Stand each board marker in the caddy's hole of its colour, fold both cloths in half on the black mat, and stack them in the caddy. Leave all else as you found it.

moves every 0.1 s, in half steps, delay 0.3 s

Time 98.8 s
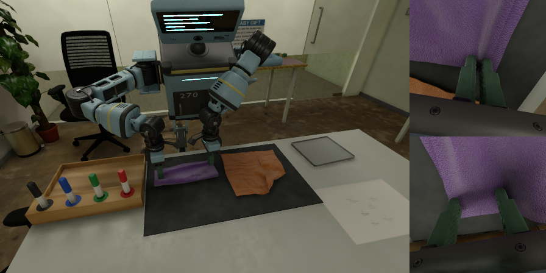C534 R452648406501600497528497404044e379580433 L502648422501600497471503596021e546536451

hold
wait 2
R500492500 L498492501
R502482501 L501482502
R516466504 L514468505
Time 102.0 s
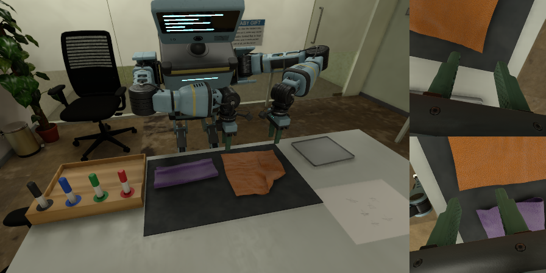C534 R520631429499600500519500402044e443572421 L573630440500600500481500598044e625557494

R499512498500502500500 L501512496500502500500
R499526498499504498500 L502526491500504500500
R501542498498506499500 L501540487498506499500
R504550499498508499500 L502548483498506499500
R504552499498508499500 L502552483498506499500
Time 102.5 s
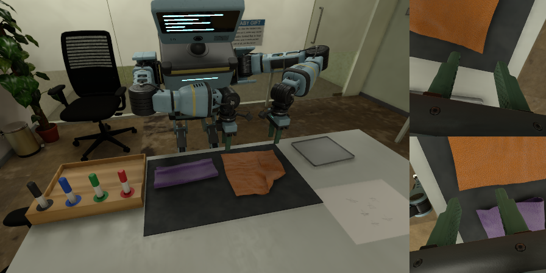C534 R520632429500600500518500402044e443574421 L573632439500600500482500598044e624558493

R502550499498506499500 L502550485498506501500
R502540499498504501500 L501540489498506501500
R500530500 L501530496
R499520498 L499520498
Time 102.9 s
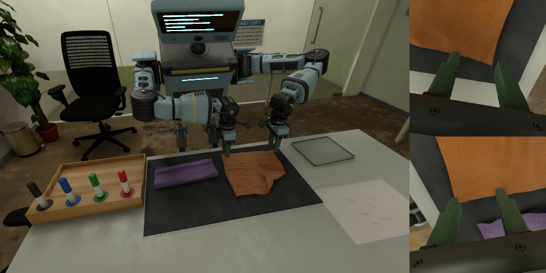C534 R521643429501600498513498401044e443580422 L573642436501600498486502599044e623562489

R499514498499500498486 L499512498500500500486e496500493
R500506492 L500506494e496498493
R502506483500500500480 L503506487498500501490e496496495
R502506477 L503506481498500501490e495502491
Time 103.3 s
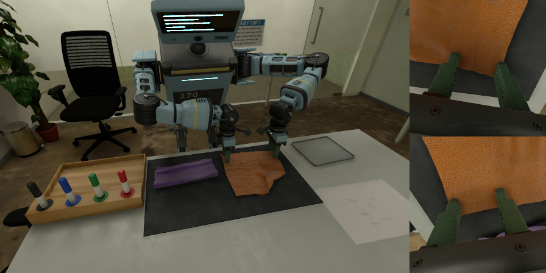C534 R521648429500600498512498401042e444583422 L573648434500600498489502599044e623564487

R502506477498500501492 L504506478498500501490e495504491
R500506477498502501492 L504506478498500501490e493498489
R501506481 L503506482498498499490e495500491
R500506484498500501495 L504506484498498499490
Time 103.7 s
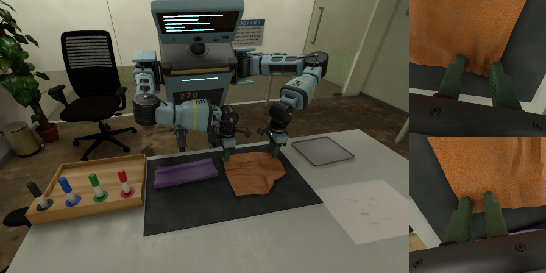C534 R521648427501600499512499401009e444583422 L573648432500600498489502599020e622563486

R500506485 L503506489500500500494
L502506493500500500494
hold
hold
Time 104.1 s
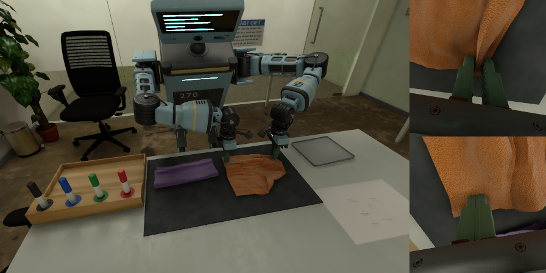C534 R521648424501600498512498401000e444583422 L574648430501600498488502599004e621563484

hold
R499506498498500501540 L501506496498500501500
R499506504498500501540
R497506519500500500537
R497506526
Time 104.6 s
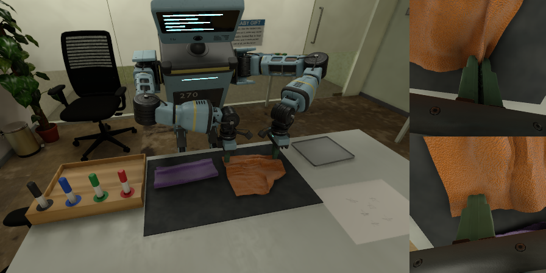C534 R521648424501600498511498401007e444583422 L574648430501600498488502599003e621563484

R496506524
R497506519500500500508
R499500511
R500494506
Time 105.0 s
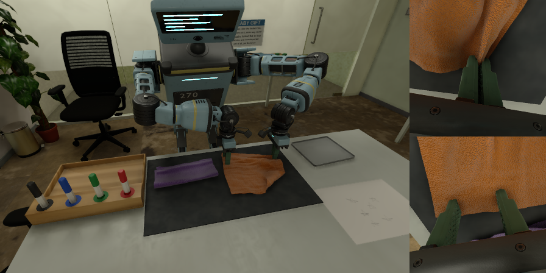C534 R521648427501600497511497401044e444583422 L574648430500600498488502599003e621563484

R501488502
R499484498 L501506496
R499490498
hold
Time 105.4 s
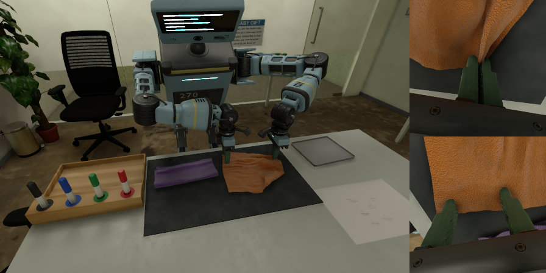C534 R521647429501600497511497401052e444582422 L574648430500600498488502599003e621563484

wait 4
R501502498
hold
hold
hold
R501504496
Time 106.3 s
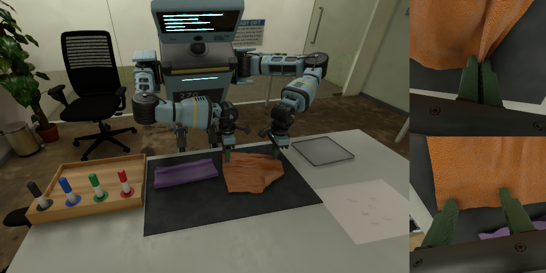C534 R521646429501600497511497401052e444582422 L574648430500600498488502599003e621563484

R502508493
R502512493
R501516496
R499514498
R501510498500500500483
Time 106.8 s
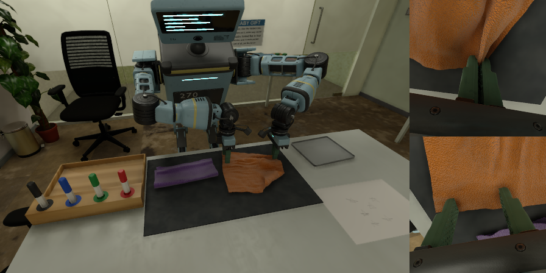C534 R521647428501600497511497401052e444583422 L574648430500600498488502599003e621563484

R501510489
R500510479500500500472
R501508473
R501508473498500501490
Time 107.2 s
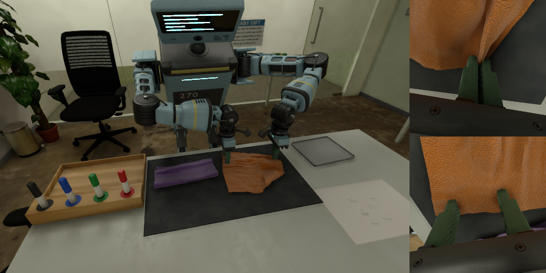C534 R521648428501600498512498401035e444584422 L574648430500600498488502599003e621563484

R501508475498500501491e504494499
R502508477498502501494
R500508479498502501495
R500508484
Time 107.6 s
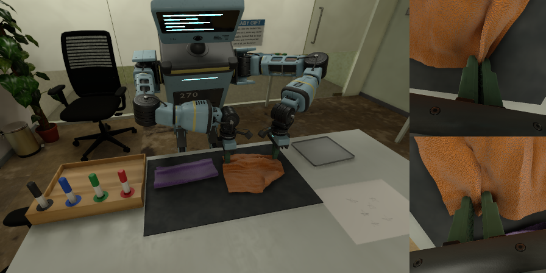C534 R522648424501600499512499401010e444583422 L574648430501600498488502599003e621563484

hold
R500508492
hold
hold
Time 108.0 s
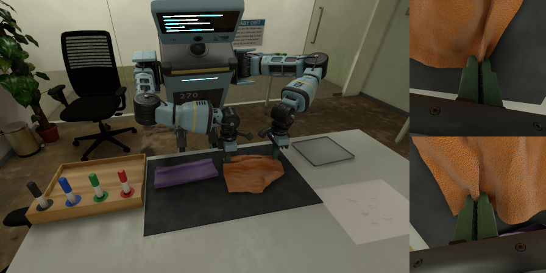C534 R522648422501600499511499401003e445583422 L574648430500600498488502599003e621564484

R500500494 L501498496
R498488494 L501486498500500500500
R499464498500500500500 L501462502502500501500
R498440507502498499500 L498440509504500501500
R496420516 L496420516502498499500e506462523
R498410521502498501500 L496410522502496499500
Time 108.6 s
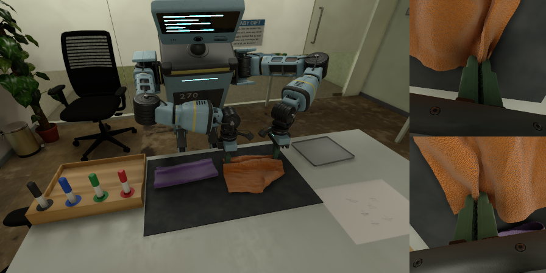C534 R522645421501600499511499401003e444581422 L574644429500600499488501599003e621562485

R497402526502496501500 L495404528
R495400528e496444501 L494402531502498499500
R495398526500496500500e497440503 L494400531500496500500e508482531
R495400526500496500500e500442506 L493398529500496500500e510488530
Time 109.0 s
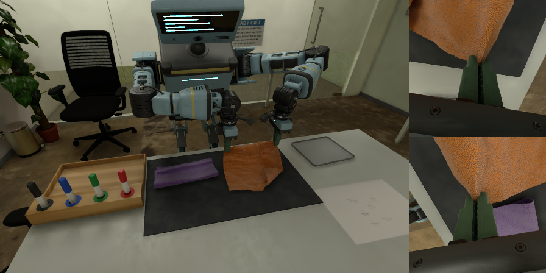C534 R521626425500600500513500401003e443572421 L573626434500600500486500599003e623555491

R495400526500496500500e502446508 L496400530502496499500e506490521
R495400526e501446510 L495400528502496499500
R495404526502496499500e508448512 L495404528
R496410524e502440516 L495412526500496500500e497478511
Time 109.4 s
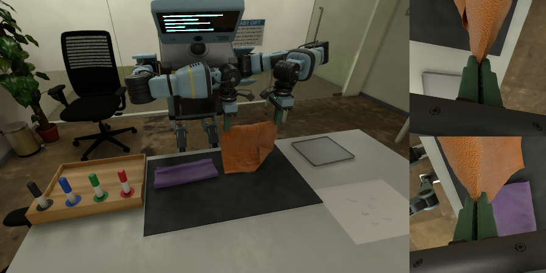C534 R520605431501600500516500401003e443559422 L572604441500600500484500599003e625551497

R497432519500498500500e499438519 L497434519e498492501
R497458511e500456515 L499458513e499498498
R499480504 L500480506
hold
